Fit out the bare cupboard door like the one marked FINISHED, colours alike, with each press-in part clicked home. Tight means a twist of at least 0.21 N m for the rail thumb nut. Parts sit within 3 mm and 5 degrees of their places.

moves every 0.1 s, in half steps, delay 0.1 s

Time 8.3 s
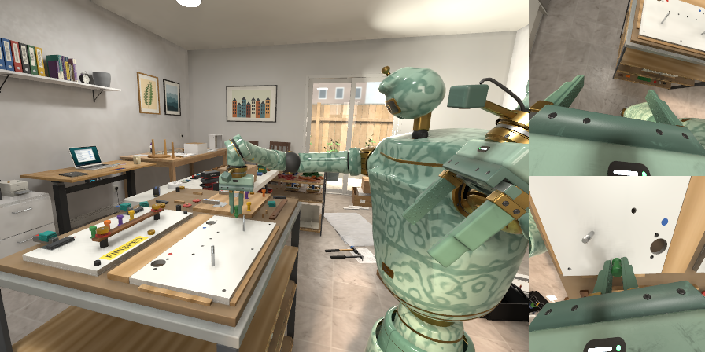C511 R474576454500600500400500503016e524539507 L547534323443581515526500597110e623536285

B530451582
B529452580
B528454578
B527457574
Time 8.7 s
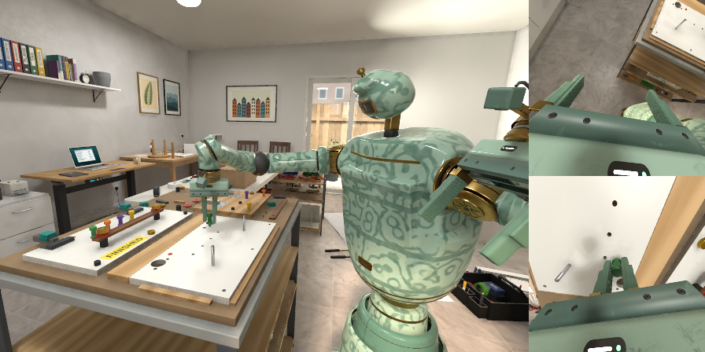C511 R456577435500600500402500479016e493539499 L558534325441581502503500600110e641536305

B524460567
B521464560
B517470551
B514476540
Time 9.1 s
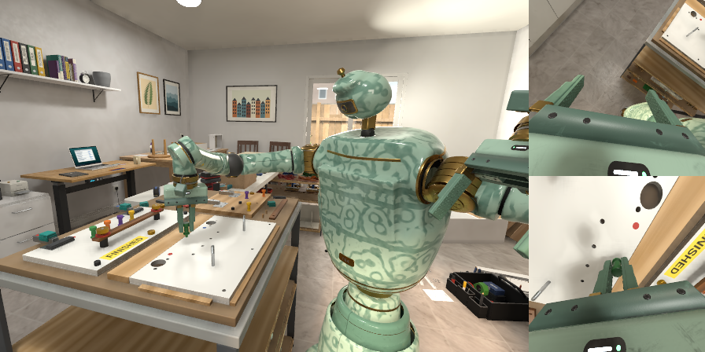C511 R445577416500600500408500461016e468539485 L566534328442581491483500599110e652536325

B510482529
B506489518
hold
hold
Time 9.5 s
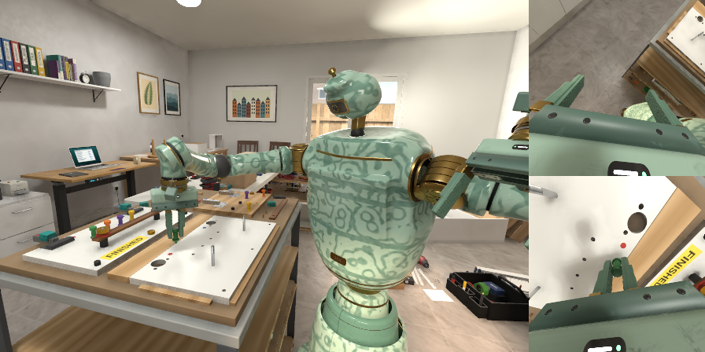C511 R442577408500600500411500454016e458539477 L569534329443581486476500597110e656536335

hold
hold
R519504489500492500500
R540506477500482500500
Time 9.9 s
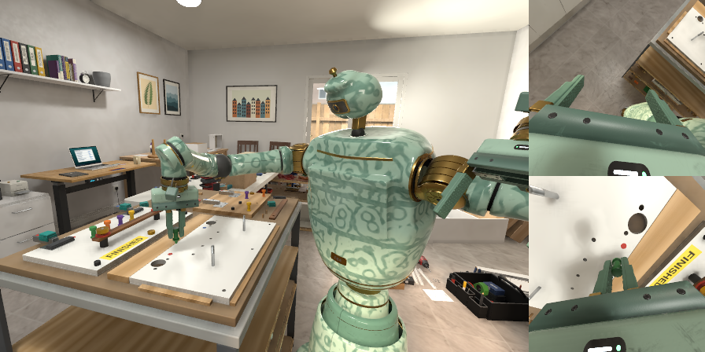C511 R442577408500600500411500454016e458539477 L569534329443581486476500597110e656536335

R547510473500478500500
R540512477499480498500
R525510488
R510502497500496500500
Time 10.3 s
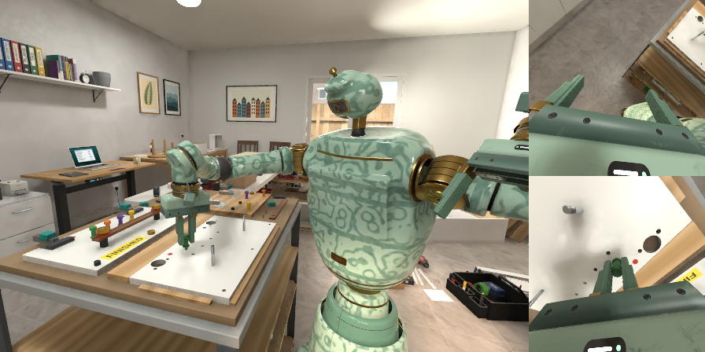C511 R451579403500600500418500442016e459541474 L569534329443581486476500597110e656536335

hold
R500498500
hold
hold
R505500501
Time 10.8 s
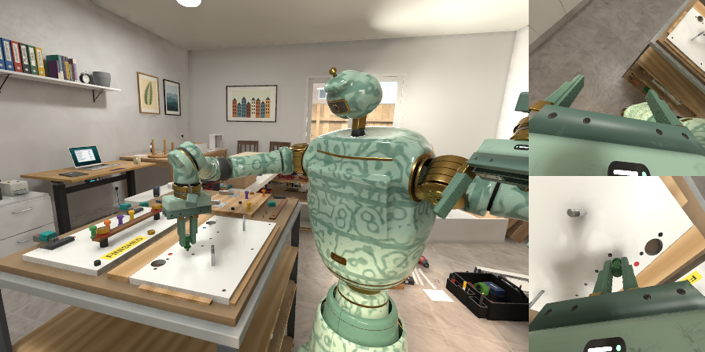C511 R451579403500600500419500442016e459541474 L569534329443581486476500597110e656536335

R510502501
R512504500
R510504501499500498500
R513502502
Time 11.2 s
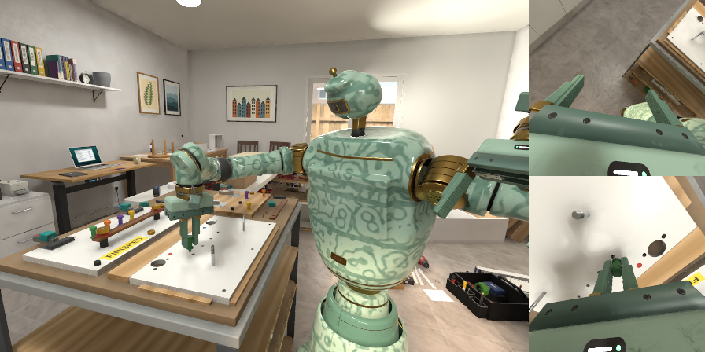C511 R453580403500600500419500441016e459541474 L569534329443581486476500597110e656536335

R511502503
R507506500498500501500
R503510501
R500510500
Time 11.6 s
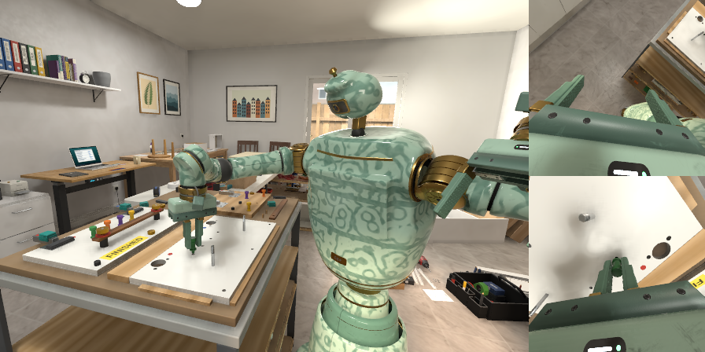C511 R455581403500600499419499441016e459542475 L569534329443581486476500597110e656536335

R500510500
hold
R501506502
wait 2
R501516502
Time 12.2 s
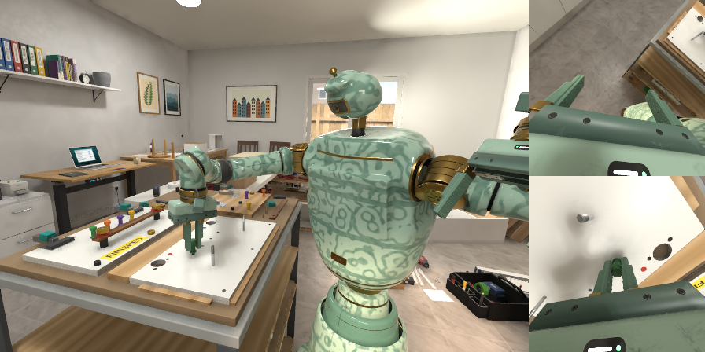C511 R455582403500600498419499441016e459543475 L569534329443581486476500597110e656536335

R501526502
R500532500
R498536501
R498530501
